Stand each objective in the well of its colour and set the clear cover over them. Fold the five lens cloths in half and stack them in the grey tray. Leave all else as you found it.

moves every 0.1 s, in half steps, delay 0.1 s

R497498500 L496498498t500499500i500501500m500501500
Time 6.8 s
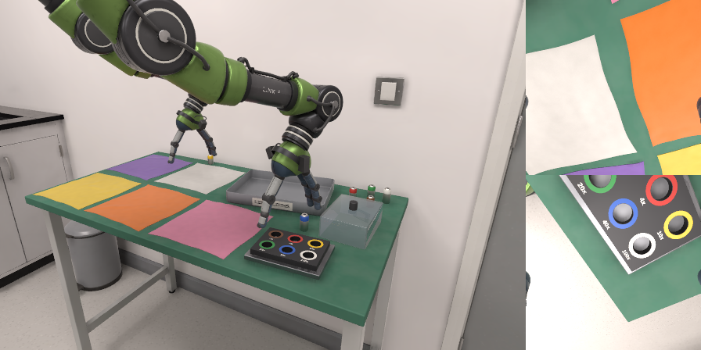C520 R515578414500600500580500560126t500425646i512574647m488574647e460492381 L443578518500600500420500440126t500575645i512426647m488426647e395487479

R499498498500496500500 L496498498500502500500t500491500i500509500m500509500
R499498498502490499500 L497496500500508500500t500488500i500512500m500512500
R498498497502482499500 L499496498500512500500t500489500i500511500m500511500
R496496498503476498500 L499496498500518500500t500489500i500511500m500511500
R495496497503468498500 L499496498500522500500t500489500i500511500m500511500
R495498497503464498500 L497496500500526500500t500489500i500511500m500511500
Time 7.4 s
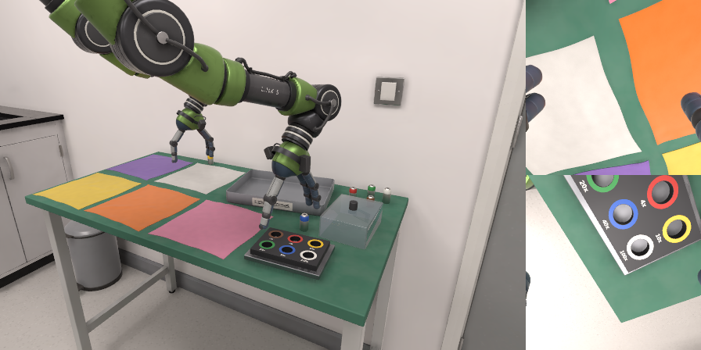C520 R515578414501600501573499568126t500425646i512574647m488574647e458494381 L443578518500600500416500446099t500559646i512443647m488443647e395486479

R496498495503458498500 L497496500502528499500t500489500i500511500m500511500
R496498495502456496500 L497496500502532499500t500489500i500511500m500511500
R494496492502454496500 L499496498500534500500t500489500i500511500m500511500
R494496492502454496500 L499496498500536500500t500500499i500501500m500501500
R493496491502454496500 L497496500500536500500t500492499i500506499m500506499
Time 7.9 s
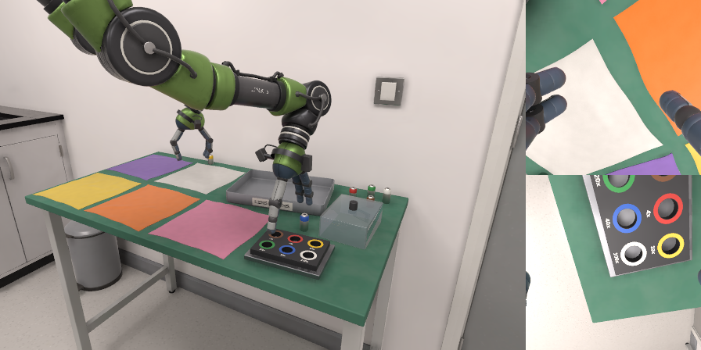C520 R514578413502600504549496587126t500425646i512574647m488574647e452497379 L443578518500600500406500466066t500542646i512459647m488459647e395487476

R494496492501454494500 L497496500500538500500t500496500i500504500m500504500
R493496491499452496500 L497496500500538500500t500495500i500505500m500505500
R493496491499452496500 L500496500500538500500t500492499i500507499m500507499
R490496487500454497500 L497498500500536500500t500483497i500513498m500513498
R492496486500454497500 L497496500502536499500t500501500i500499500m500499500
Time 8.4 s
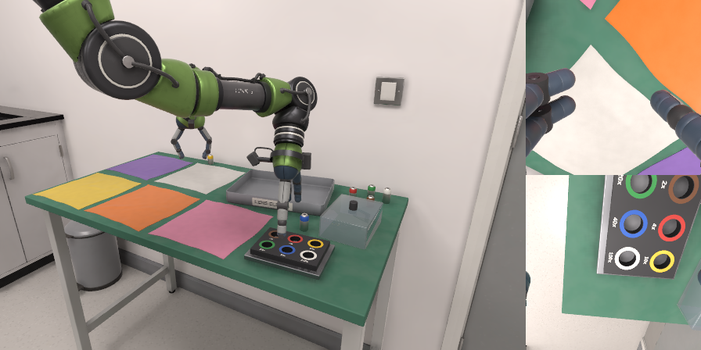C520 R513577412503600505516494599126t500425646i512574647m488574647e445502376 L443577519500600499400500492050t500534645i512466646m488466646e394490474

R492496486499454496500 L497496500503536500500i500496501m500496501
R490496485499454496500 L498496501502536499500i500494501m500494501
R489496486499454496500 L500496500500536500500
R489496483499454496500 L500496500500536500500
R489496483498452497500 L500496500500536500500
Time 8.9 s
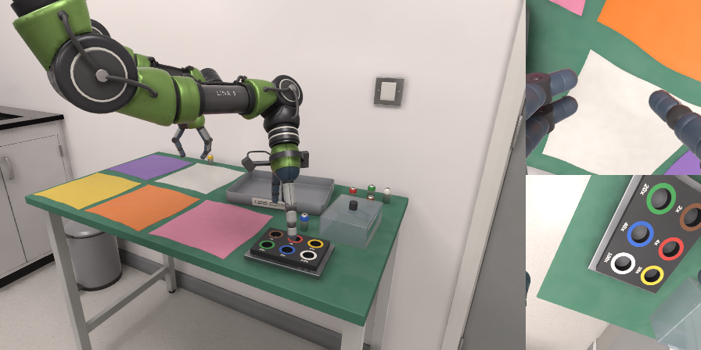C520 R512577409503600506482495598126t500425646i512574647m488574647e438505371 L443577519500600499402500518055t500537645i512465647m488465647e392493470

R488496481498454497500 L497498500500538500500
R488496481498454497500 L498498501502538499500
R487496480498454497500 L498496501502536499500
R487494480498454497500 L498496501502536499500
R486494478498454497500 L498496501501536502500
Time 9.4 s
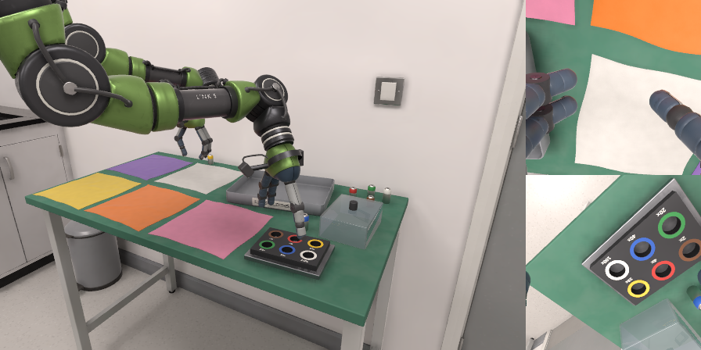C520 R510576405503600506450497587126t500425646i512574647m488574647e430509365 L443577519500600500410500544055t500537645i512465647m488465647e388496467

R486494475498454497500 L499498498500536500500
R486496475496452498500 L500498500500536500500
R486494475496452498500 L500498500502536499500
R486494475497454500500 L498496501502538499500
R485494474497454500500 L497498500502538499500
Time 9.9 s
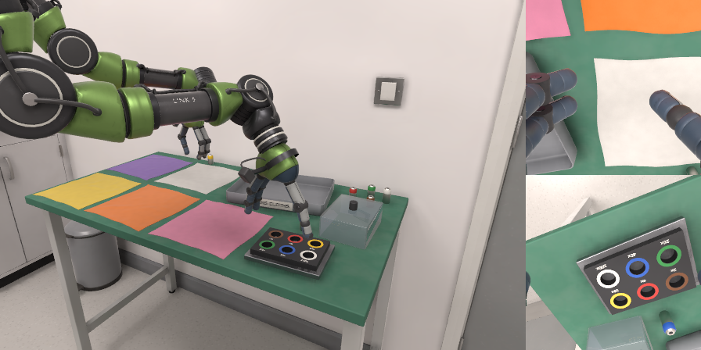C520 R507575401502600504424499565126t500425646i512574647m488574647e422510358 L444577520500600500425500566055t500537645i512465647m488465647e385499464

R485494474497454500500 L498496501500536500500
R483494475496454498500 L498498501500534500500
R483496475497454500500 L501496502500534500500
R486496475497454500500 L498498501500532500500
R486494475497456500500 L498498501502530499500
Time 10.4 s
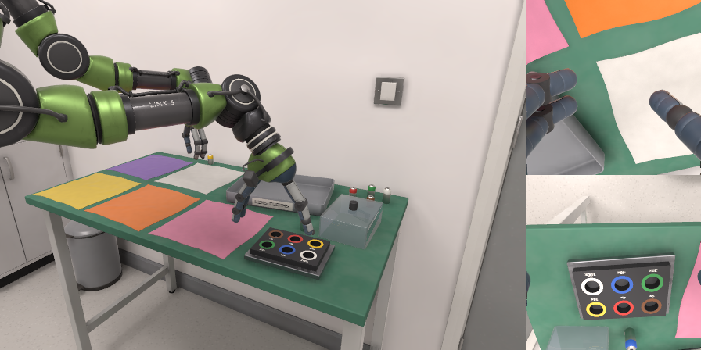C520 R504574395501600502407500536126t500425646i512574647m488574647e414511353 L444576520500600500445500583055t500537645i512465647m488465647e381501461

R487494477497458500500 L498498501502528499500
R487494480499462498500 L498496501502526499500
R488496481500466500500 L497498500500522500500
R489496483500470500500 L500498500500520500500
R490496485498474501500 L500498500500518500500
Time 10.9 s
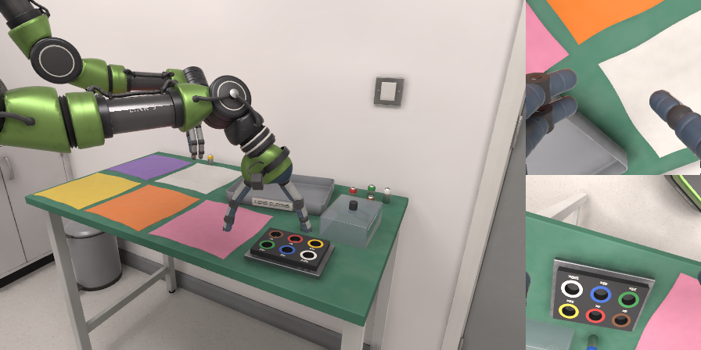C520 R502574391501600501400501508126t500425646i512574647m488574647e408511349 L444576520500600500462500592055t500537645i512465647m488465647e378503459

R492496486497476500500 L499498498500516500500
R493498488499480498500 L497498500500514500500
R493498491500484500500 L497498500500510500500
R495498494500488500500 L497498500500508500500
L499498498
